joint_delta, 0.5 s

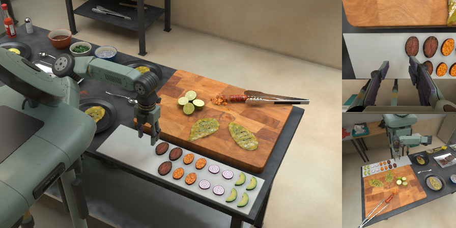R joints -38 113 61 126 54 98 -96, 489 -178 89, 0 1 -100, -1 -100 -1, 50. Torso joints 534. Base. Camera -512 -810 1228, 67 36 -66, 48 -88 1

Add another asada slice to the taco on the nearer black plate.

R578507529466519489466500
